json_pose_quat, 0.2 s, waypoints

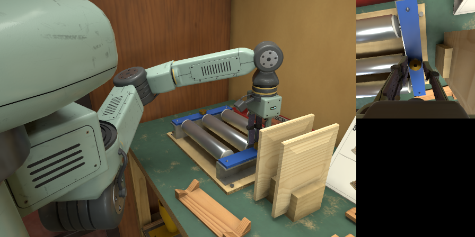R 717 -66 93, 0 0 -100, -47 -88 0, 36. Base. Camera 104 -343 477, 65 64 -42, 68 -73 -6
{"arm": {"position": [0.717, -0.066, 0.093], "rotation": [0.000, 0.971, -0.240, 0.001], "gripper": 0.036}, "base": [0.000, 0.000, 0.000]}

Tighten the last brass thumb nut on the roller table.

{"arm": {"position": [0.717, -0.066, 0.094], "rotation": [0.000, 1.000, -0.005, 0.001]}}
